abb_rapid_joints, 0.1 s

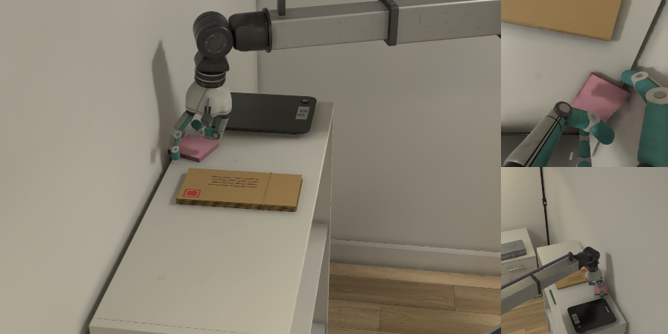R joints 25 209 209 -4 -84 40, 840 -392 17, 6 -11 -99, 42 -90 12, 89, tips 0 26 96, 57 33 147, -57 32 147. Torso joints 831. Camera 1596 877 842, -48 -71 -51, -82 57 -2
MoveAbsJ [25.2,208.7,208.6,-4.2,-84.3,40.0], vmax, fine, tool0;
g_MoveTo 88.9;
Set_thumb [0.0,26.3,96.4];
Set_index [57.0,32.9,146.7];
Set_middle [-56.5,32.5,146.8];
Set_torso [831.2];

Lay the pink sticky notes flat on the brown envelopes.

g_MoveTo 88.7;
Set_thumb [0.0,27.0,98.1];
Set_index [56.8,33.1,146.8];
Set_middle [-56.2,32.2,146.9];
Set_torso [825.5];
